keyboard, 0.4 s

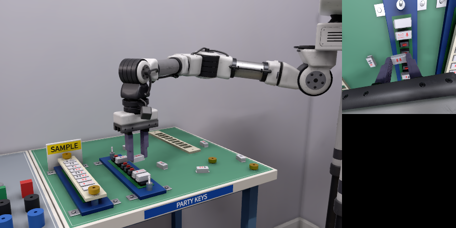R -93 299 825, 0 100 0, -80 0 -60, 32. Base. Camera 1186, 0 22 98, 100 1 0

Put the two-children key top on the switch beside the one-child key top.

> a2 f12 s22 e5 j1 x7
